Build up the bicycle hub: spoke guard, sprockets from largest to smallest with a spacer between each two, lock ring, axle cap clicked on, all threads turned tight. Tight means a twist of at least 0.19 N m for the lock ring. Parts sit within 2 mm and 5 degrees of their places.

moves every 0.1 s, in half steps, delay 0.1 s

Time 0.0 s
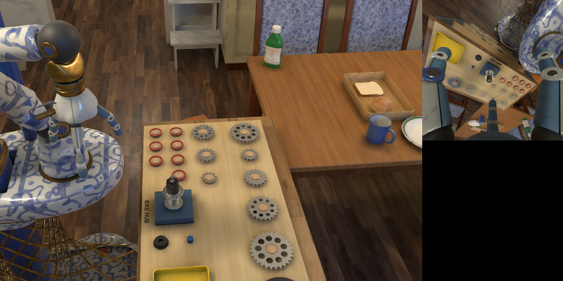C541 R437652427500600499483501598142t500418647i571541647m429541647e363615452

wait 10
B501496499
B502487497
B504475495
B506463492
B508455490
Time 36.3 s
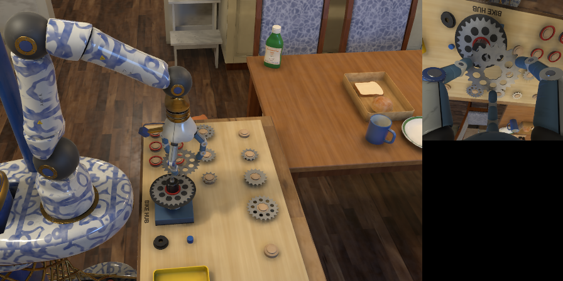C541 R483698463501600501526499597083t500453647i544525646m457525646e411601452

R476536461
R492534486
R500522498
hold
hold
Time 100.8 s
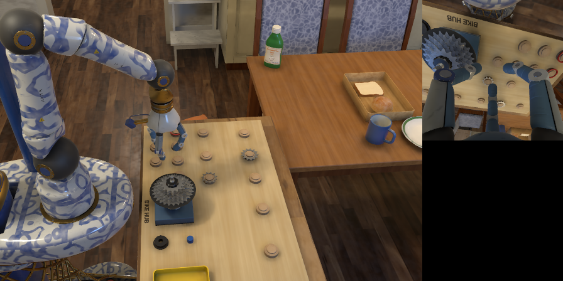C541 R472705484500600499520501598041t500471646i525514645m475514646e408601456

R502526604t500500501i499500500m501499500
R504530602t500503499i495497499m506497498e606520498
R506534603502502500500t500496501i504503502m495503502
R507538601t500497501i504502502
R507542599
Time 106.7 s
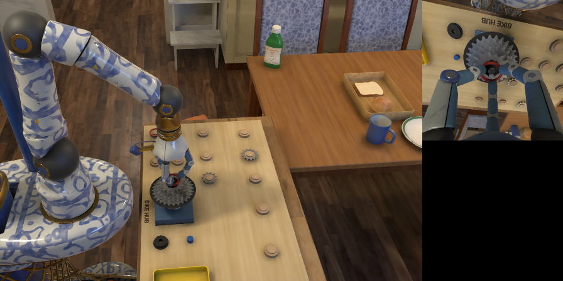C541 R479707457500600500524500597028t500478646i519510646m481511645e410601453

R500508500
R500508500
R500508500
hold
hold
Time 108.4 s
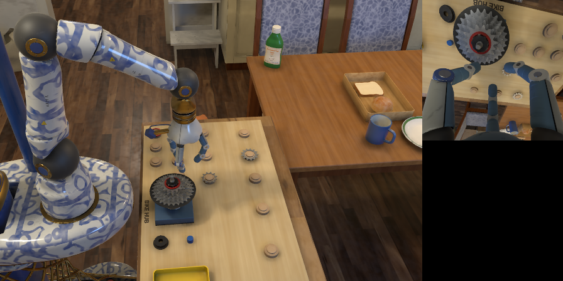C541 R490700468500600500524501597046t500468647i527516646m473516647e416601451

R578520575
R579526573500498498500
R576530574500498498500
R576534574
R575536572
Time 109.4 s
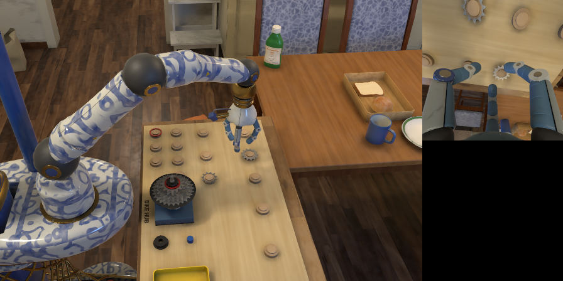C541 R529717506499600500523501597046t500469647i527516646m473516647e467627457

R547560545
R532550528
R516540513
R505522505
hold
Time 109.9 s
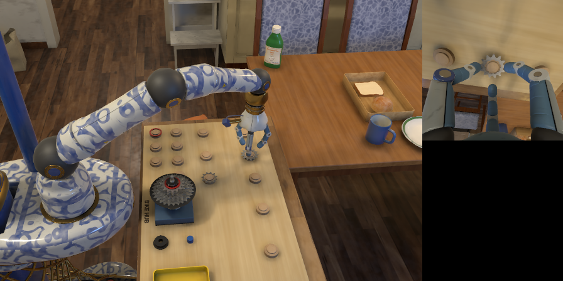C541 R538730515499600500523500597046t500469647i527516646m473516647e477642466

hold
hold
hold
R500502498
R500518498
R502534498
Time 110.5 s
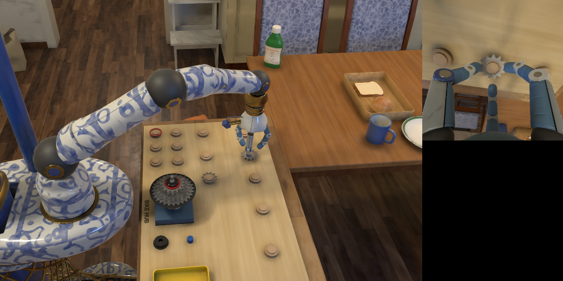C541 R538731515500600500523500597046t500469647i527516646m473516647e478642466

R502528500
R500514500
hold
R500502500
hold
R500502500t500503500i499499500m502499500
Rt500501500i497498500m504498500
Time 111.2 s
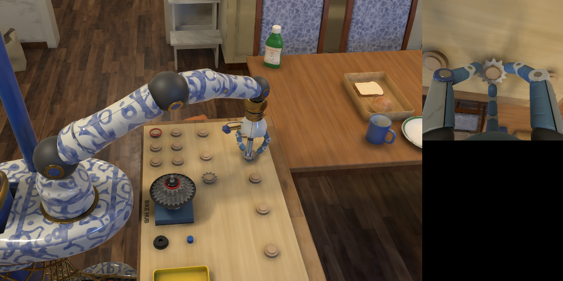C541 R538736515500600500523500597046t500469647i526516646m473516647e479644467

hold
Rt500499500m500501500
R500504498i496498500m499501500
hold
R500502498
Ri496497500
Ri496497500
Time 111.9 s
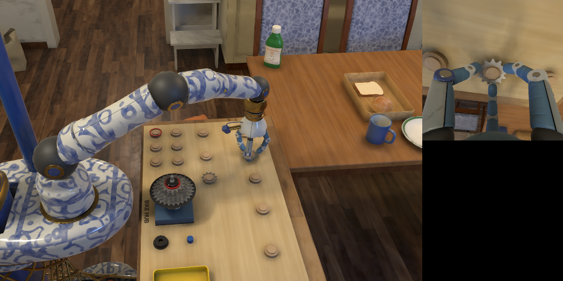C541 R538736515500600500523500597044t500469647i525515646m473515647e479644466

Ri496497500
Ri496497500
Ri495497500
hold
Ri494497500
R502502498
Ri494497499
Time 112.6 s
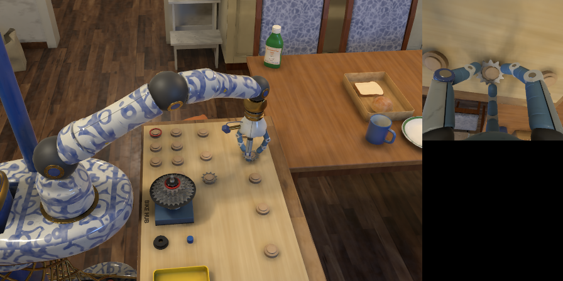C541 R538736515499600500523500597042t500469647i521512647m473516647e479644466

Ri493496499
Rt500503499i494497497m504497498
Rt500509497i487493494m511494496
Rt500513495i482490490m516491493
R503502496t500512496i480489490m517490493
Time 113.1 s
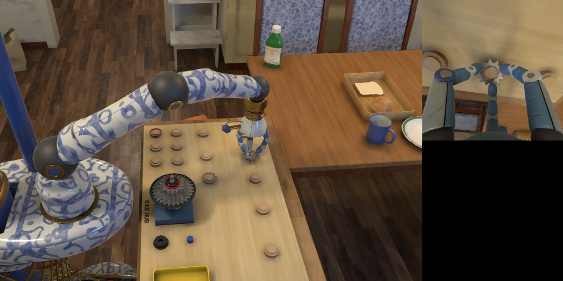C541 R538736515499600501523500597038t500471646i520511647m474515646e479644466

hold
Rt500512496
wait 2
R501478496
R497454491
R481426480
R465410469t500508497i486492493m512494496
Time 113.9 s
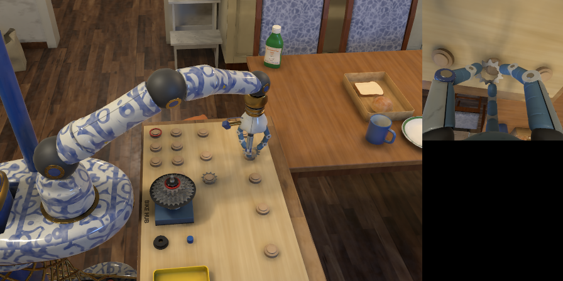C541 R537729514500600500523500597038t500471646i519511647m474514646e478642466

R449410454t500509497i485492492m513493495
R439422441500502500500t500510496i484491491m515492494
R431432433t500512496i482490490m517491493
R427440430i481490490
R423448430
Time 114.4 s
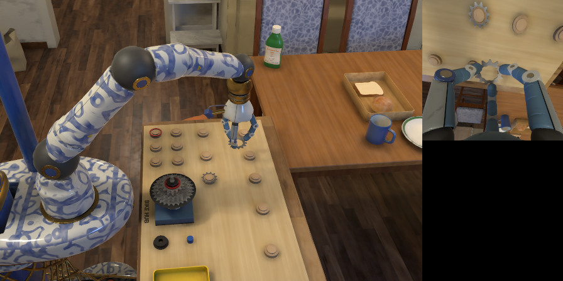C541 R523709500501600500523499597038t500470646i519511647m473514646e462621455

R420456427499502504500
R418462425
R416468422
R416474422
R416480422500502502500
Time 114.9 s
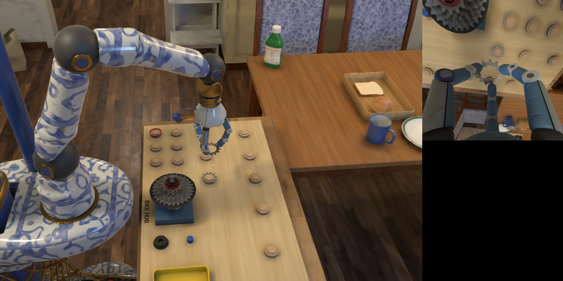C541 R502698480501600500524499597038t500470646i519511647m473514646e436606448

R415488420
R416498422
R427518430
R441538443500500502500
R464544465
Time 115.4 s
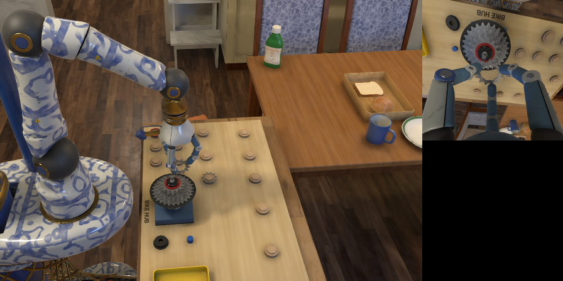C541 R482699460501600500525500597038t500470646i519511647m473514646e409601454

R484540487
R498524500t500511496i484491491m515493494
Rt500509497i486492493m513494495
R500500500
hold
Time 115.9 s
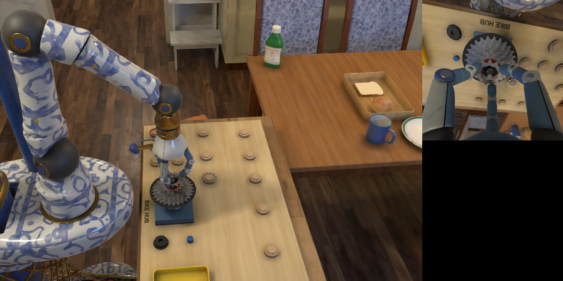C541 R479706458500600500525500597038t500470646i519511647m473514646e409601454

Rt500511496i483490491m516492494
R500504500500498500500t500513496i481490490m518491493
R498508502500496500500t500511496i484491491m515493494
R498510502500496500500t500509497i486492493m513494495
R500510500
R500508500
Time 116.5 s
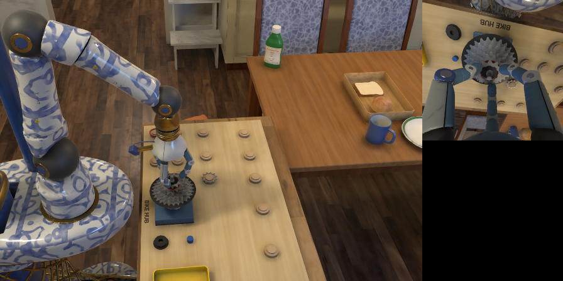C541 R478708458500600500523500597038t500470646i519511647m473514646e410601454

R500506500
R500504500
hold
hold
R500502500i487493493
Rt500506498i492496496m509496497
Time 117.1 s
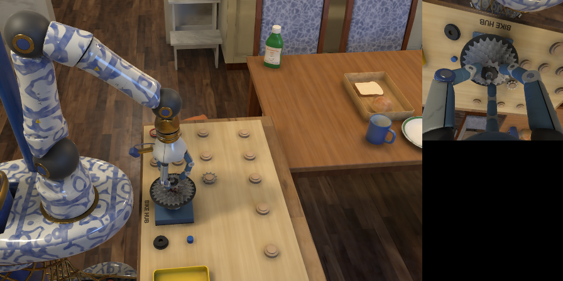C541 R478709458500600500523500597038t500470646i519511647m473514646e411601453

R500502500t500500499i502501498m503500499
Rt500497500i509505499m498503500
R494492511t500496501i510506500m497503500
R487482526t500498501i504503501m500500501
R478480555t500504499i495498499m506497499
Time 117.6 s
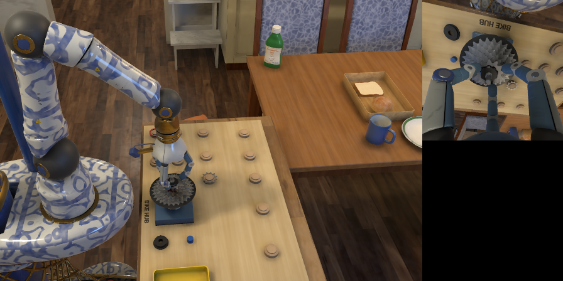C541 R478709459500600500523500597045t500468646i525514646m473516646e410601454

R474486581t500503500i498499500m501499500
R473494597t500503499i497498499m503498499
R474500601t500507498i492496497m508495497e496502511
R474508603t500501500i501501500m500500501
R476512603t500499501i503502501m498501501
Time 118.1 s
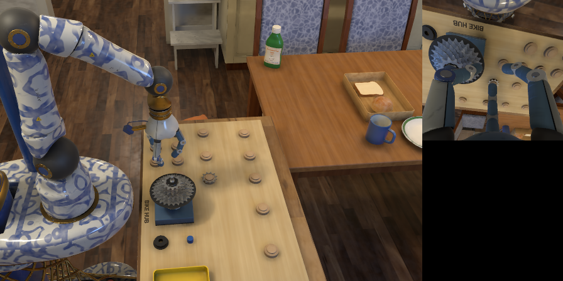C541 R471706479500600499523501597037t500472646i522513645m477513646e405601457

R476516601
R478518602
R480522604
R480526602
R480530602
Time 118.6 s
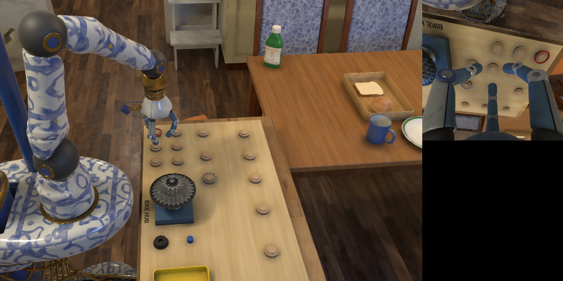C541 R464710506500600499523501597041t500471646i525515646m475514646e420602455

R478534600500498500500
R481540598
R481546594
R484550580
R487552563
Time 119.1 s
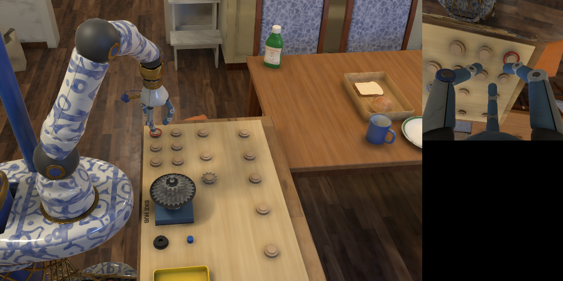C541 R459720531500600499522501598041t500471646i525515646m475514646e444611466

R493546539
R497536520
R499520506
hold
hold
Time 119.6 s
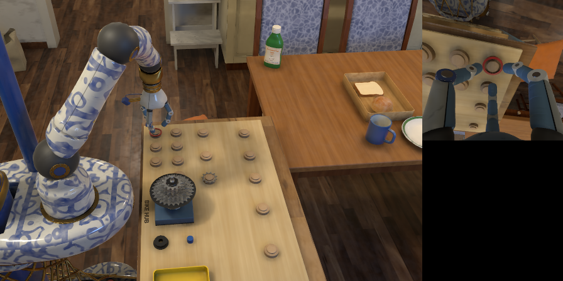C541 R456730541500600499522501598041t500471646i525515646m475514646e451618476

hold
R498522500
R498540500t500503500i498499500m502499500
R498532500t500505500i496498500m504498500
hold
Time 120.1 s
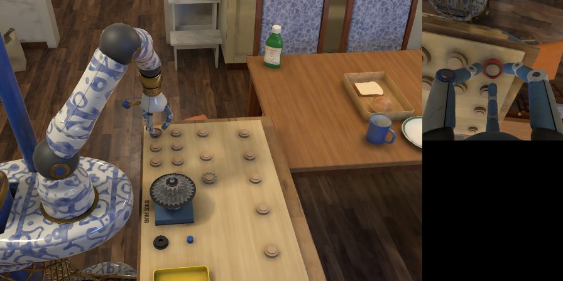C541 R456735541500600500522500598040t500472647i525515646m475514646e452620478

Rt500502500i499499500m504498500
Rt500499500i501500500m504498500
R500502500t500503499i497497499m503498499
Rt500507498i492495497m506496497
Rm505497497
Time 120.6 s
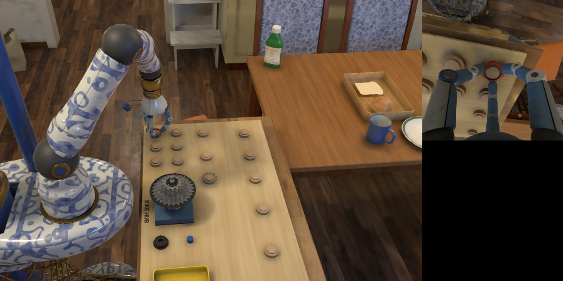C541 R456736541500600500522500598034t500475647i523514647m480512647e452620479

Rm506497498
Rt500504499i493496498m506497498
Rt500505498i492495497m507496497
Rt500506497i491495496m508495496
Ri490494496m509495496
R500498500t500508497i489494495m510494495
R500482500
R501460496
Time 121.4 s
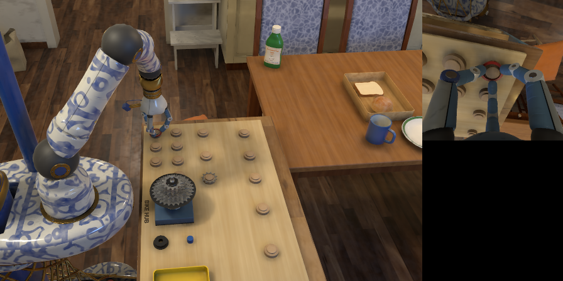C541 R456736541500600500522500598028t500478645i520511646m481511646e452620479

R506438477
R512424455
R518426434
R520436420e446458425
R522446410500502502500
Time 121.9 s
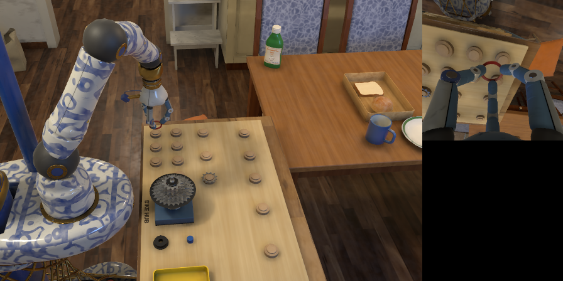C541 R459720533500600500522500598028t500479646i520511646m481511646e443611467

R525450407
R525454405
R525458405
R526462401
R524466401
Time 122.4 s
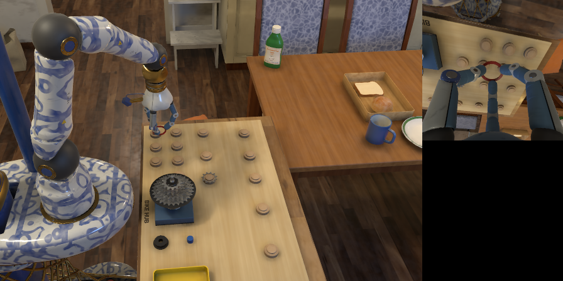C541 R465707509500600501523499597028t500479646i520512646m481511646e421602455

R526468399500502500500
R526470399
R526476397
R526480397
R527488395
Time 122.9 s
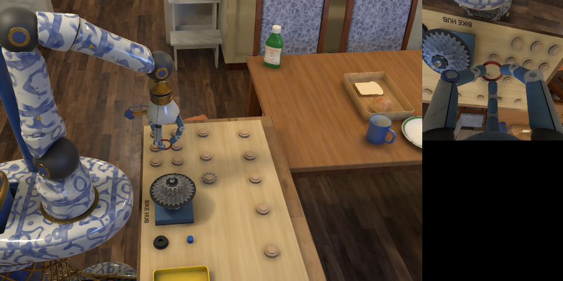C541 R472699482500600501523499597028t500479646i520512646m481511646e403602459

R526496397
R524516411
R518532430
R511540459
R503536482
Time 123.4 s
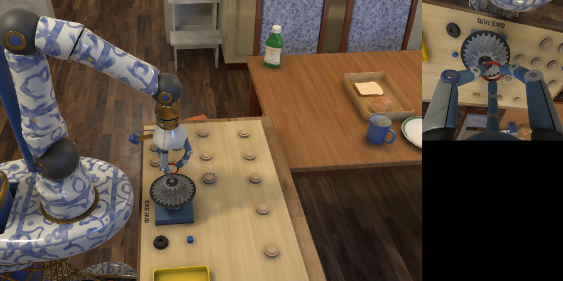C541 R479701459500600501523499597028t500479646i520512646m481511646e407601456

R499522496
R500508500
hold
hold
R500504500
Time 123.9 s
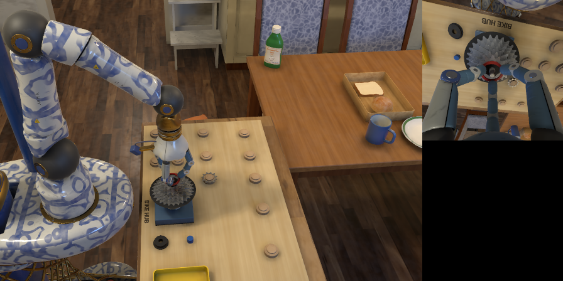C541 R479706457500600500523500597028t500479646i520512646m481511646e410601454

R500510500
R500512500
R500508500
R500506500
R500506500
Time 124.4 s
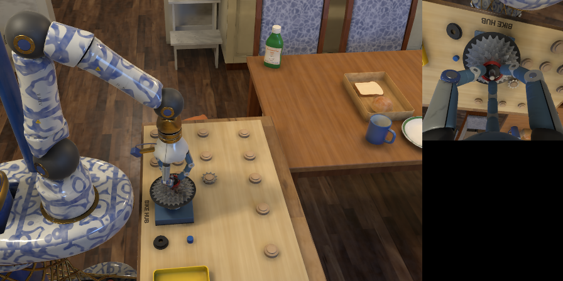C541 R479708457500600500523500597028t500479646i520512646m481511646e411601453

R500504500
hold
hold
Rt500506497i490495496m509495496
R500498500t500501499i496498498m503498498
Rt500494500i503502500m496502500
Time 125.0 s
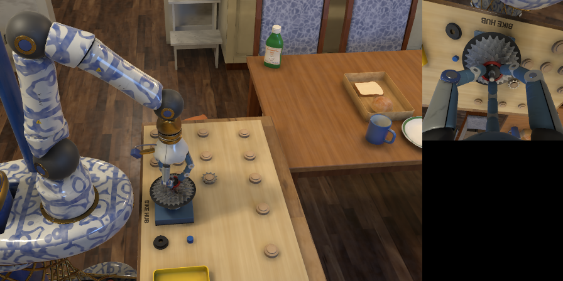C541 R479709457500600500523500597028t500479646i520512646m481511646e412601453

R500496500t500495501i503502501m495503501
R500478500t500489501i510505501m489506501
R503460505t500491501m491505501
R517454521
R535462541
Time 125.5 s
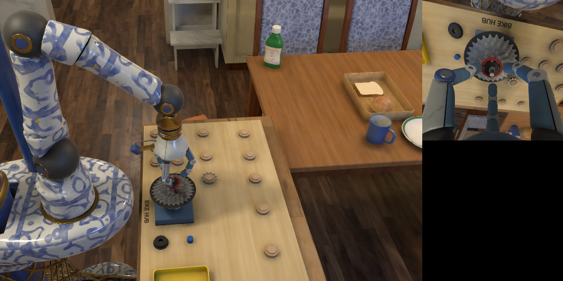C541 R480705457500600500524500597046t500468646i527515646m473516646e409601454

R553492558500502500500
R561526570
R560550572500500500500
R557562569
R552570562e610536477
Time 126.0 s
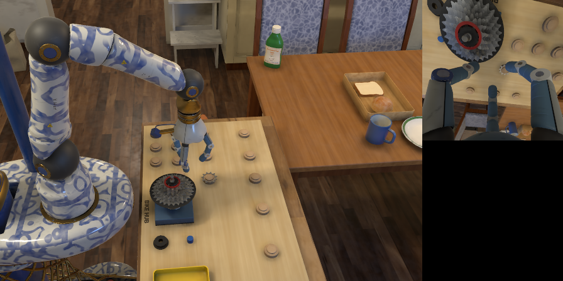C541 R491704470500600500524500597052t500466647i529517646m471517646e425603448

R547578557
R539580545
R529576533
R517560519500502498500
R506544509
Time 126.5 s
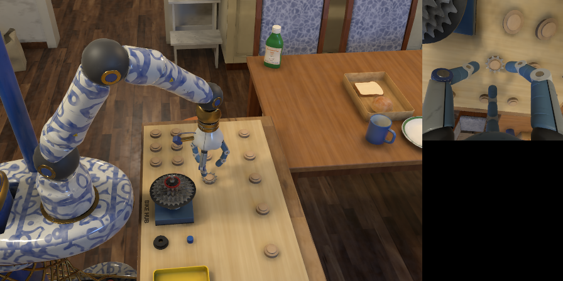C541 R503725486499600500524500597052t500466647i529517646m471517646e451614447

R502524502
hold
hold
hold
hold
R500518500
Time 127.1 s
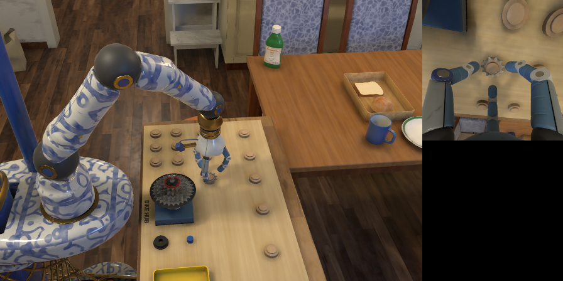C541 R504731487500600500525500597052t500466647i529517646m471517646e455616448

R502534500
R502532500
R500516500
R500506500
hold
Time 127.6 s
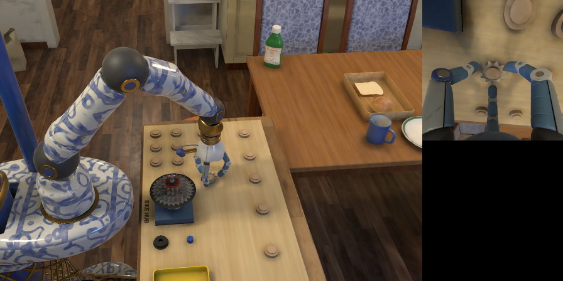C541 R505736487500600500525500597052t500466647i529517646m471517646e458619448

hold
Rt500503500i498499500m502499500
Rt500505500i496498500m504498500
Rt500505500
Rt500505500i496498500m504498500
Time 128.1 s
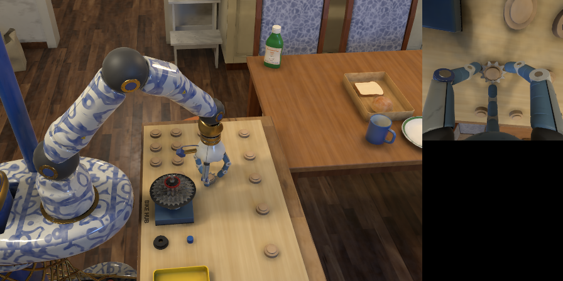C541 R505737487500600500525500597046t500469647i527516646m473516646e459619448

Rt500505500i496498500m504498500
Rt500503500i496498500m504498500
Rt500502499i498499499m502499499
Rt500506497i493496497m507496497
hold
Ri493496498
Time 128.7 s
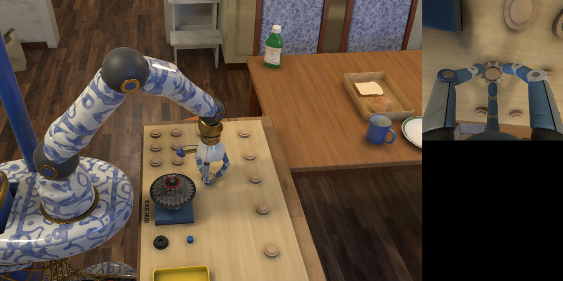C541 R505736487500600500525500597036t500475646i523514646m477513646e458619448

Rt500503500i495497499m505497499
Rt500503499i494497498m506497498
Rt500504499i493496498m507496498
R498500498t500505499i492495497m508496497
R498482498t500506498i491495496m509495496
R495456495i490494496m510494496
R485428483t500507497i489494495m511494495
